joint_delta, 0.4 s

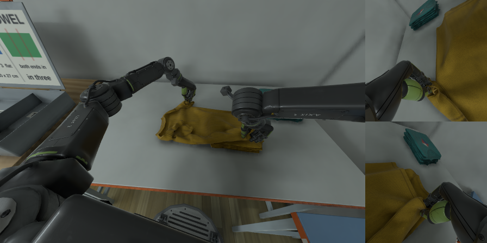R joints 113 26 -111 115 -101 100 -43, 444 -142 75, 0 -1 -100, 61 -79 1, 0, tips 15 36 125, 21 51 126, 3 52 127, -13 47 122, -28 49 109. L joints 84 28 -79 55 103 -63 -39, 641 139 40, 0 -1 -100, -50 87 -1, 0, tips 15 -40 125, 21 -52 126, 5 -51 126, -12 -47 121, -28 -49 109. Torso joints 292. Base. Camera 100 22 460, 65 18 -73, 27 -96 0

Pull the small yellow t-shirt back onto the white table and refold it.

R499503500503515515531499t505536482i498481491m502487494r500499500l500500500 Lt505465482i498521490m500511494r500500500l500500500 B500500500
